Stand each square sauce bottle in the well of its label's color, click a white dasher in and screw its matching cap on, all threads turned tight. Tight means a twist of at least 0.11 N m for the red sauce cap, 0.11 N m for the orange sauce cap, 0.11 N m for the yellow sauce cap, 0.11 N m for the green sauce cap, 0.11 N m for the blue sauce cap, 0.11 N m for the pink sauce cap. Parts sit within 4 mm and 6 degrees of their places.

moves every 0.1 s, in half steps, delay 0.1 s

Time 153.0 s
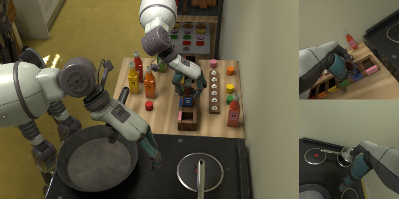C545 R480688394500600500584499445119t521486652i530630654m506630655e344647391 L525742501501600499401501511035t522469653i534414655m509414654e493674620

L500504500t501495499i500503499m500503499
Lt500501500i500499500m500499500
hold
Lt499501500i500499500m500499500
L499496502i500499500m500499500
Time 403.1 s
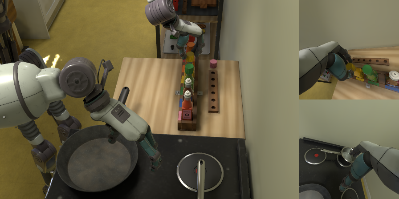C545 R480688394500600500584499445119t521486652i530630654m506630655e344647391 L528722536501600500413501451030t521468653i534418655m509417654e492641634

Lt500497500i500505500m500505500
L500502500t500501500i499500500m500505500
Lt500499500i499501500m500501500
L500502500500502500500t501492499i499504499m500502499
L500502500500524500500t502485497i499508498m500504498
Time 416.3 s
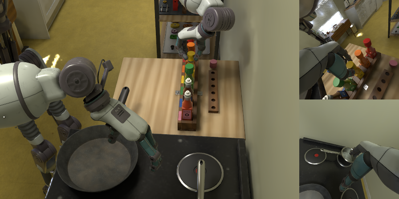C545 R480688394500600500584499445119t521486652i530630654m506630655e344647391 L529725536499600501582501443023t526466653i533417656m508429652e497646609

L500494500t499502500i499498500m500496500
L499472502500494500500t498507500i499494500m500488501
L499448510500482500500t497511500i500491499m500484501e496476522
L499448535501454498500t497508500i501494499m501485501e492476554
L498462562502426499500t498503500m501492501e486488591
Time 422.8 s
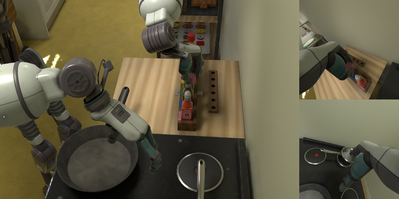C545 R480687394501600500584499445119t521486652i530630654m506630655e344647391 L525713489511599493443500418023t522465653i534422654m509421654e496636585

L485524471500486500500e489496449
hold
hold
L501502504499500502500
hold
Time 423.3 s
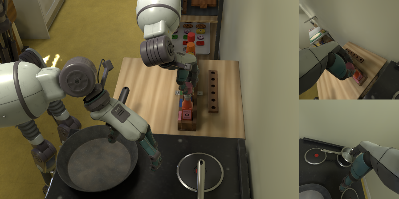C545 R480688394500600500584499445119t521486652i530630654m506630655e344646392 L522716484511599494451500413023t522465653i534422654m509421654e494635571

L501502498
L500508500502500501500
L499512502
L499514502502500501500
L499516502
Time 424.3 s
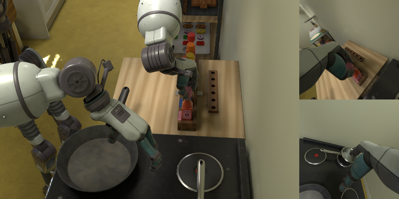C545 R480688394500600500584499445119t521486652i530630654m506630655e344646392 L522722484510599495450501413023t522465653i534422654m509421654e494638570

L501506502500560500500e509474550
L501506504500590500500
L503506503498608501500e512474609
L503506503498616501500
L503506503498618501500e505488628
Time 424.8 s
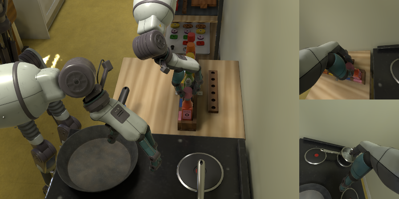C545 R480688394501600500584499445119t521486652i530630654m506630655e344647391 L523723484505599490406501465023t522465653i534423654m509422654e496633585

L501506502498614501500
L502506501496606501500e495502604
L502504501496590501500
L502504501496574501500e492486547
L500506500498564501500
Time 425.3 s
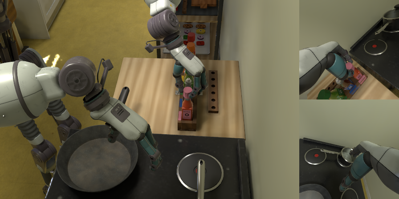C545 R480687394501600500584499445119t521486652i530630654m506630655e343646392 L523723484495599490416501554023t522465653i534422654m509422654e495631611

L500504500498560501500e496484515
L502504501498554501500
L502504501499548502500
L502504499499546502500e502510501
L502504499498546501500t499484496i498508498
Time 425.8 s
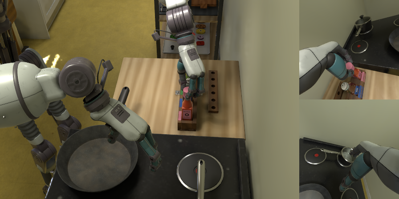C545 R480688394500600500584499445119t521486652i530630654m506630655e344646391 L523723484491599494452501588023t522465653i534422655m509422654e494627615

L502504499498546501500e507546506
L500504500499548502500
L501504498499554502500
L501504498499558502500
L501504498499560502500e505556464
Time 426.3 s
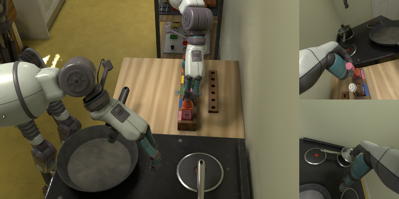C545 R480688394501600500584499445119t521486652i530630654m506630655e344647391 L523723484489599498495501600023t522465653i534422655m509421654e496639615

L501506498499570502500
L501506496500582500500e505544419
L499506496500594500500
L499506496502606501500e498526367
L497506495501614502500
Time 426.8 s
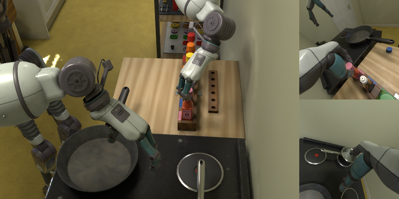C545 R480688394500600500584499445119t521486652i530630654m506630655e344646392 L523723484491599505562502578023t522465653i534422655m509421654e497652599

L497506495502618501500e478508341
L495506497502614501500
L497504497504600499500e468494378
L496506499504578499500
L498504499504544499500
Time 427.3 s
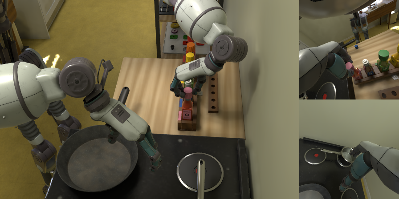C545 R480688394500600500584500445119t521486652i530630654m506630655e344646391 L523723484499599510600502493023t522465653i533422655m509421654e493654565

hold
L500504500502504501500
hold
hold
L501502498t500489497i499506498m500505498
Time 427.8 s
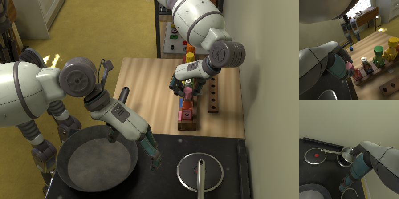C545 R480688394500600500584499445119t521486652i530630654m506630655e344647391 L523723484500599512598502480023t521465653i533422655m509421654e491653559

L501500498t500497499i500502499m500501499
Lt500501500i500499500m500499500
hold
Li500499500m500499500
L500500500500494500500t500501500i500499500m500499500
L500498500498468499500t500503500i500497500m500497500
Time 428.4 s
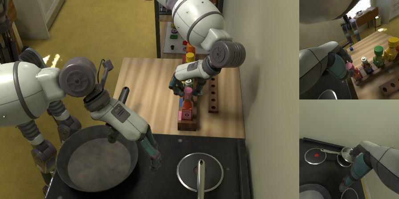C545 R480688394500600500584499445119t521486652i530630654m506630655e344646391 L523723484500599512598502481027t522467653i534420655m509420654e491653558

L501496502498438499500t500506500i499491500m500493500e518498563
L505492505498410499500i500493500m500495500
L505488505496390499500t500502500i500496500e529492638
L502492507496382499500t500499500e527490662
L500490506494382498500e517482664
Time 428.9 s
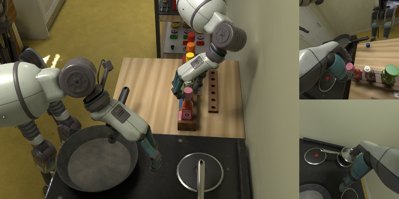C545 R480688394500600500584500445119t521486652i530630654m506630655e343646392 L523722484495599510587500550039t521472653i534413655m509414654e496653578

L499492504494392498500e505476644
L499492502494404498500e497466619
L498500501494416498500e495462590
L498502501494430498500
L500496500497440497500
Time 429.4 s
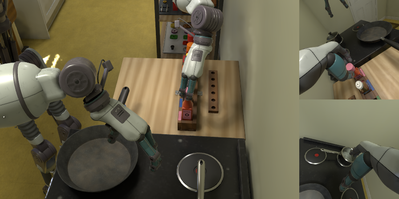C545 R480688394500600500584500445119t521486652i530630654m506630655e344647391 L523721484492600502516500599038t522471653i534413655m509414654e497645610

L499500502499446498500e491442525
L498500501499448498500
L498498501499450498500
L496500501501452498500
L496502499502452499500e497476497
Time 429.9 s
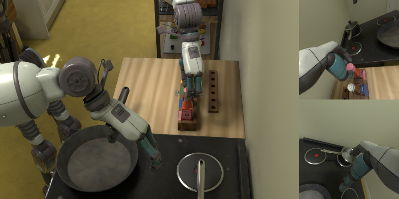C545 R480688394500600500584499445119t521486652i530630654m506630655e344646392 L523720484494600497468501595038t522471653i534413655m509414654e495630615

L498502499502452499500e503514505
L499504502502452499500e506538508
L502500501501444498500
L501498498501434496500
L497498497503428497500
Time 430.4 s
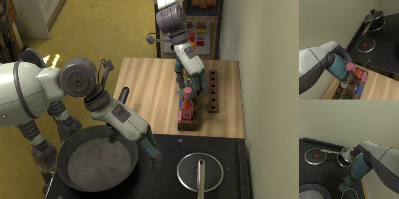C545 R480687394500600500584499445119t521486652i530630654m506630655e344647391 L523720485496600496428500569038t522471653i534413655m509414654e495631615

L495502497505418497500e505496433
L499500496505402497500
L499500496506390500500e500494382
L499504498508382500500
L499502498508390500500e492510374
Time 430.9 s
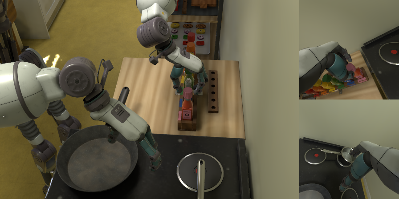C545 R480688394500600500584500445119t521486652i530630654m506630655e344646392 L523720484500600496400499491038t522471653i534413655m509414654e496631597

L497502497508406502500
L496500499506436502500
L498500499506470502500
L499500502504492501500
L498500501
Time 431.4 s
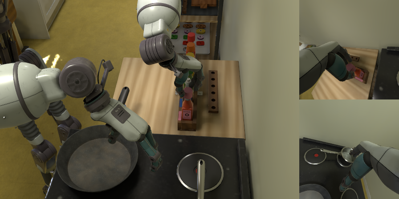C545 R480688394500600500584499445119t521486652i530630654m506630655e344646391 L523720484500600499423500436038t522471653i534413655m509414654e495635576

hold
hold
L500508500t500498500i500503500m500501500
L500514500t500495500i500506500m500505500
L500514500i500506500
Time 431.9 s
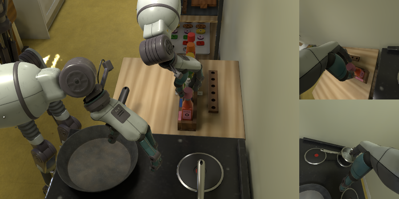C545 R480688394500600500584499445119t521486652i530630654m506630655e344646391 L523721484500600500423500437035t522470653i534414655m509414654e495635576

L500508500t500496500i500506500m500505500
L500504500t500496500i500506500m500505500
Li500501500m500505500
Li500502499m500501499
L500502500500504500500t500491497i499505498m499502498
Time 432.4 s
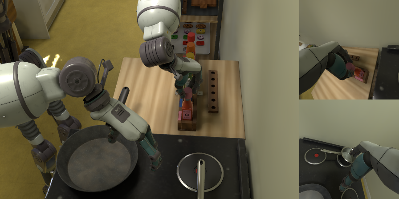C545 R480688394500600500584499445119t521486652i530630654m506630655e344646391 L523722484500600500423500437025t522466654i534420655m509421655e495636575

L500502500500530500500t501485496i499508498m499505498e502486523
L500502500500560500500t501485496i499509498m499507498
L499502502498588499500e509478583
L501504504498606501500t501485496i498510497
L498504506498614501500e506490619
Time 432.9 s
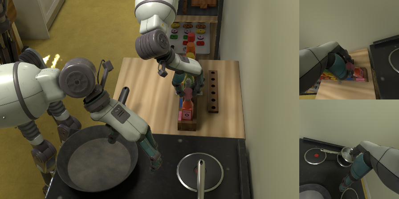C545 R480688394500600500584500445119t521486652i530630654m506630655e344646391 L523723484501600500402501480023t522464653i534421655m508421654e496633585

L499506504498616501500
L499506502498606501500e496500600
L499506502497596503500e496498578
L501506502495584503500e494486552
L501506502497568503500
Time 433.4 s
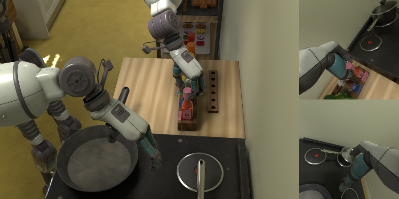C545 R480688394500600500584499445119t521486652i530630654m506630655e344646392 L522723484500600501427500569022t522464653i533421655m508421654e496631609

L501504502498556501500
L501506502498552501500
L503504503498550501500e500508506
L504504501499550502500e502512501
L504504501499548502500
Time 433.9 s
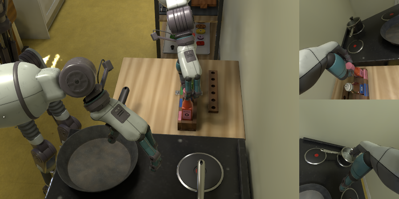C545 R480688394500600500584499445119t521486652i530630654m506630655e344647391 L523723484500600500470501595023t522464653i533421655m508421654e495630614

L502506501499548502500
L502504501499548502500e505554497
L500504500499550502500
L500506500499560502500
L500506500501570502500e507554456
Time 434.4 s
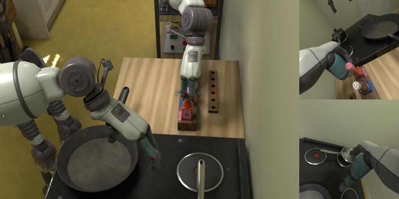C545 R480687394501600500584499445119t521486652i530630654m506630655e344646392 L523723484500600499515501599023t522464653i533421655m508421654e496640614

L500506500501576502500
L501506498501586502500e504538416
L501506498502598501500
L501506498502608501500e493520370
L501506498502614501500
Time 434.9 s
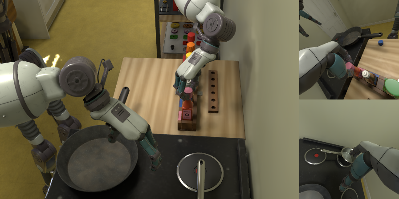C545 R480688394500600499584499445119t521486652i530630654m506630655e344646391 L523723484500600499580501559023t522464653i533421655m508421654e497652597

L499506496502616501500e478504356
L499506496504616501500
L499504498504604499500e473490389
L498504499504586499500
L499504502504554499500t500485496
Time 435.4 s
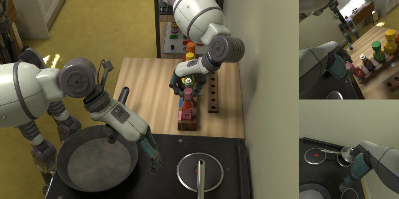C545 R480688394500600500584500445119t521486652i530630654m506630655e344646391 L523723484499600499594501466023t522464653i533421655m508421654e493653565

hold
L500504500502504499500
hold
Lt500487497i499508498m500505498
L500502500t500495499i500503499m500502499
Lt500501500i500499500m500499500
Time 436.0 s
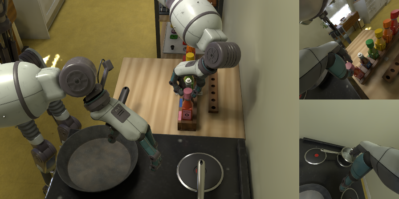C545 R480688394500600500584499445119t521486652i530630654m506630655e344646391 L523723484499600500587501451023t521465653i534421655m508421654e491652559

L500500500
Lm500499500
Lt500501500i500499500m500499500
L500500500500498500500t500502500i500498500m500498500
L500500500500476500500t500505500i500493500m500494500
L499500502500446500500t500505500e511502536
L501496502500418500500t500503500i500496500
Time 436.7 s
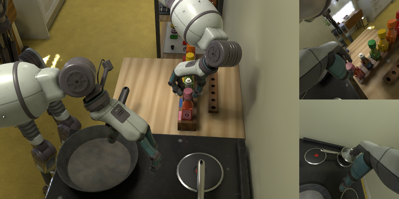C545 R480688394501600500584499445119t521486652i530630654m506630655e344646391 L523723484499600501592501461033t521470653i534416655m508416654e492652560

L503488503500398500500e526500598
L503490505500388500500t500499500m501500500e527498623
L501492504498386499500e523492639
L499490502498388501500e514488640
L499494502496390501500e506482634
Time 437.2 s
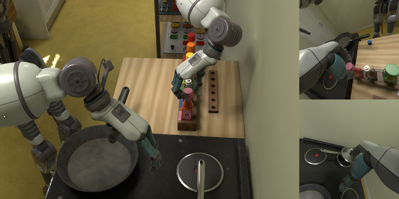C545 R480688394501600500584499445119t521486652i530630654m506630655e344647391 L523722484501600502586498551037t521471653i534413655m509414654e497651585

L498500501496398501500
L498498501496410501500e496464594
L498498501496418501500
L498500499498430499500
L499498498498440499500e493446527
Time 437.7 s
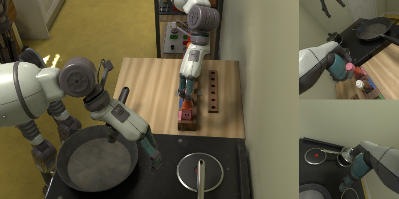C545 R480688394500600500584499445119t521486652i530630654m506630655e344647391 L523721485499600501518499598037t521470653i534413655m509414654e497643611

L500498500498446499500
L500498500498448499500
L498500501499450498500
L496500499501450498500e492452492
L498500499500450500500e499488498
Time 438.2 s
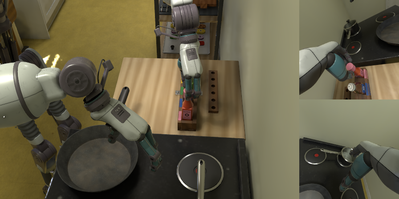C545 R480688394500600500584499445119t521486652i530630654m506630655e344647391 L523721484499600500470500595037t521470653i534413655m509414654e495628614

L500500500500450500500e502508501
L499504502500448500500
L501496498501438498500
L499498498502430499500
L499502498502422499500e504498447
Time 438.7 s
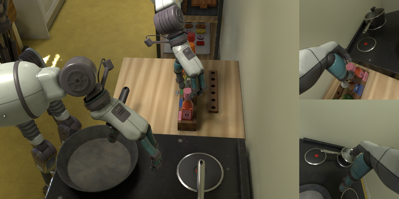C545 R480687394501600499584499445119t521486652i530630654m506630655e344646391 L523721484499600499427500568037t521470653i534413655m509414654e495628613

L499500496502408499500
L499500496502394499500e500492399
L499504498504388499500
L499502498504386499500e493506378
L499502498504386499500
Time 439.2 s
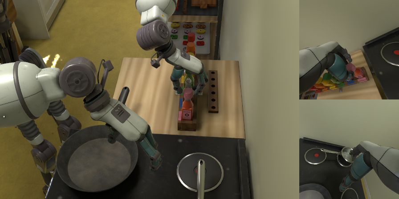C545 R480688394500600500584500445119t521486652i530630654m506630655e344646392 L523721484500600498401499485037t521470653i534413655m509414654e496628593

L499500498504390499500e488524391
L496502499506406502500
L496500499506426502500
L498500499504458501500
hold
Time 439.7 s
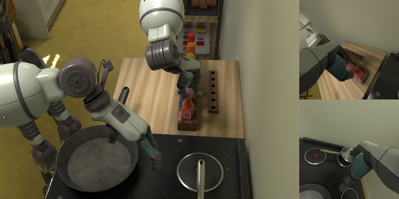C545 R480688394500600500584499445119t521486652i530630654m506630655e344647391 L523721484501600499444500417037t521470653i534413655m509414654e494634570

hold
hold
hold
L498502499i500501500
L500508500t500497500i500504500m500503500
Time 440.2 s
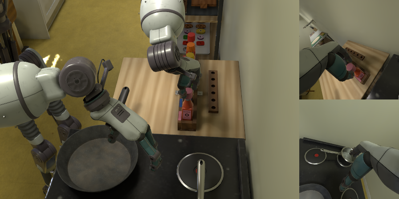C545 R480688394500600500584499445119t521486652i530630654m506630655e344647391 L523721484501600500446500416037t521470653i534413655m509414654e493635568

L500514500t500496500i500506500m500504500
L500514500t500496500i500506500m500504500e497502495
L500508500t500496500i500506500m500504500
Lt500497500i500501499m500504500
Lt500501500m500504500
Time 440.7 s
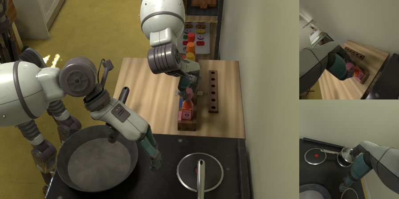C545 R480687394501600500584499445119t521486652i530630654m506630655e343646392 L523723484501600500446500416027t521466653i534420655m509419654e493635567

Lt500499500i500502500m500499500
L500500500500504500500t501490498i499508499m499503499
L500502500500530500500t502482496i499511498m499506498
L500502500499560502500t501485496i499509498
L499502502498588501500t501485496i498509497m500506498e512470571
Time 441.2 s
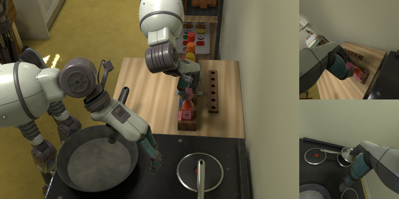C545 R480688394500600500584500445119t521486652i530630654m506630655e344646392 L523724484501600500434501425023t521464653i534421655m509421654e493635569

L499504504498606501500t502483495i498511497m500507497
L499504504498614499500t502480494i498512496m500508497e512474609
L499504502498616501500t502478493i498513496m500509496
L499506502498614501500t502477493i498514496e505494615
L499504502495610503500
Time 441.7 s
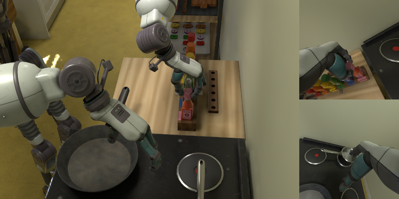C545 R480688394500600500584499445119t521486652i530630654m506630655e344647391 L523724484500600501401500512022t521464653i534421655m509422653e496629592

L499504502495594503500e498502586
L499506502496578501500e497496559
L500504500498570501500e495484534
L500504500499564504500
L502504501499556504500e496492514
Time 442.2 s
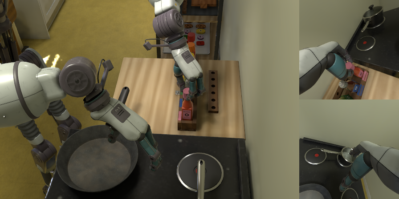C545 R480688394500600500584499445119t521486652i530630654m506630655e344647391 L522724484500600500438500578022t521464653i534421655m509422653e495626610

L504506501498550501500
L504504501498548501500
L502504501499546502500e506552516
L502504499499548502500
L502504501499552502500
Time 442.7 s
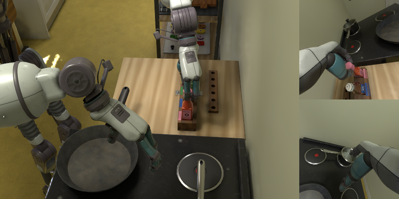C545 R480688394500600500584499445119t521486652i530630654m506630655e344646392 L523724484500600500479500598022t521464653i534422655m509422653e495630614

L500504500499554502500
L500504500499554502500
L502504501501558502500
L501504498501568502500e507548452
L501506498501578502500
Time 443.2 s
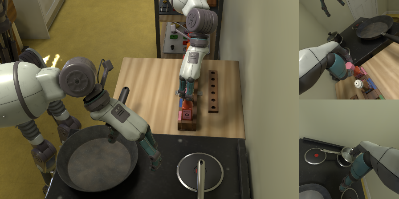C545 R480688394500600500584499445119t521486652i530630654m506630655e344646392 L523724484500600500530500595022t521464653i535421655m509422653e497646612

L501506498501592502500e504536408
L501506498501604502500
L499506496502612501500e491516361
L499506498502616501500
L499504498504608501500e478500366
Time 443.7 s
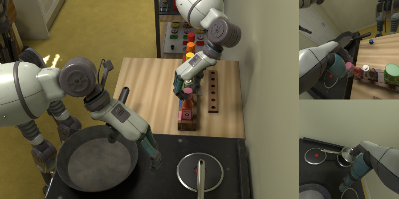C545 R480688394500600499584499445119t521486652i530630654m506630655e344647391 L523724484500600499593500536022t522464653i534421655m509422653e497654588

L497506497504590501500
L498504499504560499500
L499504502504528499500t497477492i497515495m500506498
hold
Lt493477492
